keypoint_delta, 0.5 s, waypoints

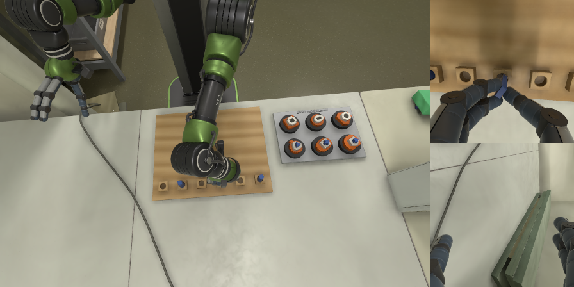R -436 487 282, -15 53 -84, -10 -85 -52, 126, tips 0 -75 146, 12 74 147, -12 74 147. L -18 667 132, -7 100 0, 100 7 0, 0, tips 0 9 146, 12 -9 147, -12 -6 147. Base. Camera 742, -5 93 35, 100 6 0

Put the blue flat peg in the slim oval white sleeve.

R501500500i500500500m500500500 L565441538501500502502501507t500491496i500509497m500505498 B500500500
